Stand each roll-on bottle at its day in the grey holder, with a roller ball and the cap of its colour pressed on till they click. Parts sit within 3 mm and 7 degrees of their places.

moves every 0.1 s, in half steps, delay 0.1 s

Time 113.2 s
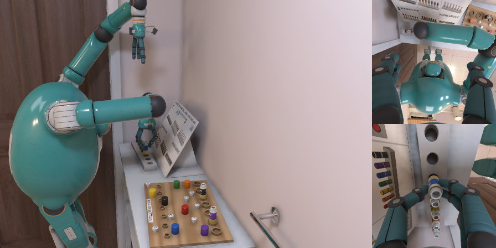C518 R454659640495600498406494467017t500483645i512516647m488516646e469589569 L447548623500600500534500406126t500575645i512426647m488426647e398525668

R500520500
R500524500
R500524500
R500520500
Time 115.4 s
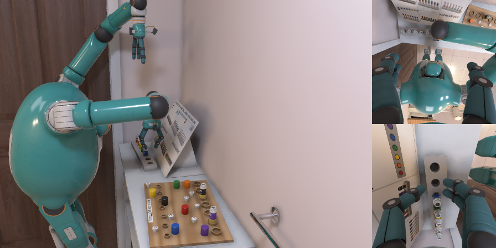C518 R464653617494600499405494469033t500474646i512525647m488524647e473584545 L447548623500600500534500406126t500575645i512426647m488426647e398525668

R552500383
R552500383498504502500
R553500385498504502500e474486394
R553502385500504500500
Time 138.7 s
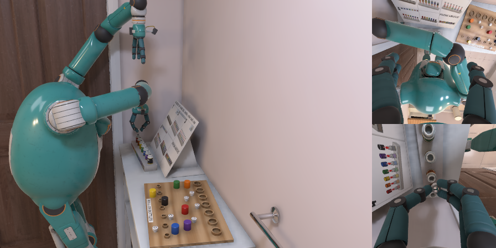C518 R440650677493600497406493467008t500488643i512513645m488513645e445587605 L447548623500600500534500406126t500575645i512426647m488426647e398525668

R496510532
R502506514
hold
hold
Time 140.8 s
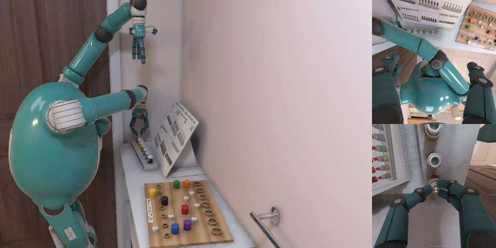C518 R438659686493600498406493467009t500488643i512514645m488514645e433594613 L447548623500600500534500406126t500575645i512426647m488426647e398525668

R500500500t500497500i500503500m500503500
R500496500
R502482496
R506468487t500499500
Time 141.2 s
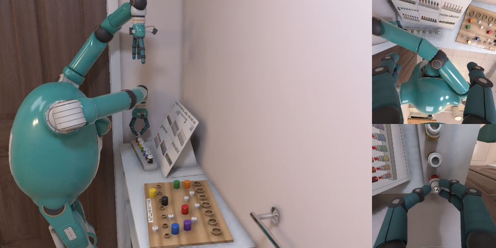C518 R438659686494600498406494467015t500485643i512517645m488517645e434593613 L447548623500600500534500406126t500575645i512426647m488426647e398525668

R517470460t500498500
R526480435t500496501i500502501m500502501
R536490412t500495502i500503501m500503501
R543496392t500496502i500503501
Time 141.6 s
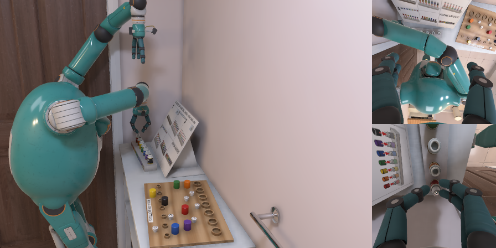C518 R441653678494600499406494467018t500483643i512518645m488518645e445589605 L446548623501600500534500406126t500575645i512426647m488426647e398525668

R546498380t500497501
R548500377
R551500375
R551500375
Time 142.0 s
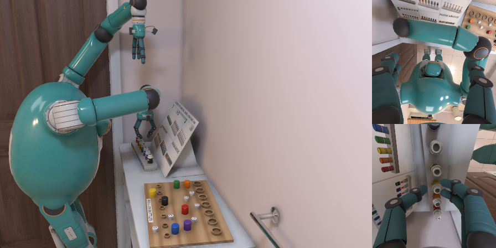C518 R451653654494600499406495467024t500479645i512520646m488520646e463585581 L447548623500600500534500406126t500575645i512426647m488426647e398525668

R548502377
R548502377
R550500377
R550500379
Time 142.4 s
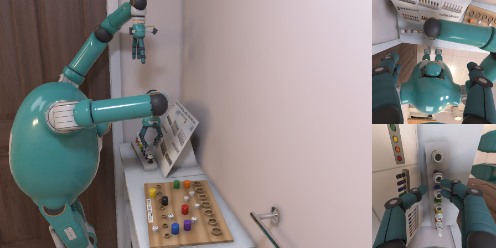C518 R461653627494600499406494467025t500478645i512520646m488520646e472584555 L447548623500600500534500406126t500575645i512426647m488426647e398525668

R548500379
R548500379
R548500381
R550500381
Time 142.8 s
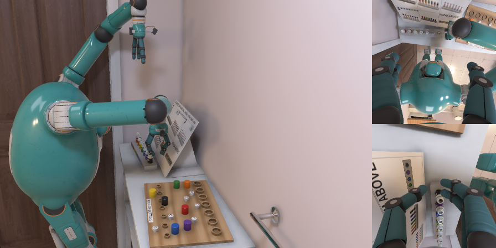C518 R472653601494600499406494467025t500478645i512520646m488520646e472583528 L447548623500600500534500406126t500575645i512426647m488426647e398525668

R552502381e463488401
R556502384
R561500386
R567500387
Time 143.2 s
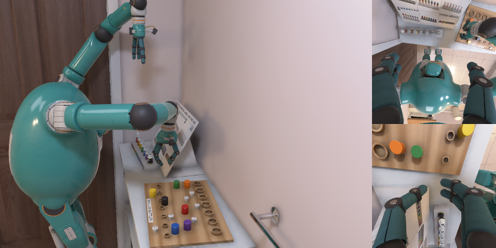C518 R484653572494600498406494467025t500478645i512520646m488520646e462581502 L447548623500600500534500406126t500575645i512426647m488426647e398525668

R569506389
R569514393
R562524402
R549538423
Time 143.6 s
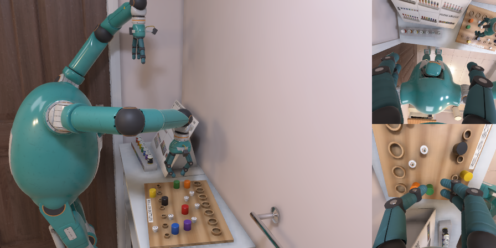C518 R497654550494600498406493467025t500478645i512520646m488520646e457581494 L447548623500600500534500406126t500575645i512426647m488426647e398525668

R532544447e495510491
R517538474
R507524491500500498500
R500512500
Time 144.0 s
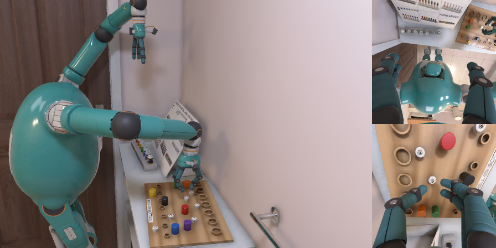C518 R505663538494600498406493467025t500478645i512520646m488520646e455584492 L447548623500600500534500406126t500575645i512426647m488426647e398525668

hold
hold
hold
R502512502
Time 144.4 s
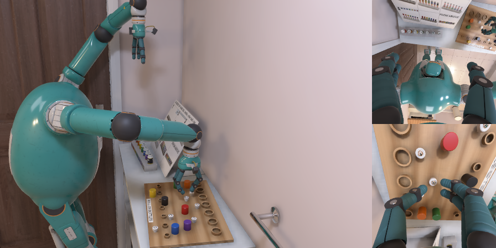C518 R505664538494600498406494467025t500478645i512520646m488520646e455584491 L447548623500600500534500406126t500575645i512426647m488426647e398525668

R504524502
R502532502
R502532502t500503500i500498500m500498500
R500528502t500504499
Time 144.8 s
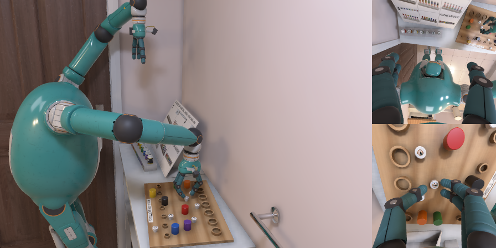C518 R505669538494600498406494467025t500478645i512520646m488520646e456586492 L447548623500600500534500406126t500575645i512426647m488426647e398525668

R500518500t500502500
R502508500t500505498i500496499m500496499
Rt500500501i500499501m500500501
Rt500504499i500497499m500497499
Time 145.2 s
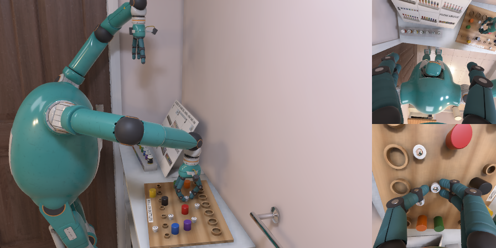C518 R505672538494600498406494467017t500483644i512517646m488517646e457588493 L447548623500600500534500406126t500575645i512426647m488426647e398525668

Rt500500502i500499501m500499501
Rt500503501i500496501m500496501
Rt500503501i500497501m500497501
Rt500505500i500495500m500495500
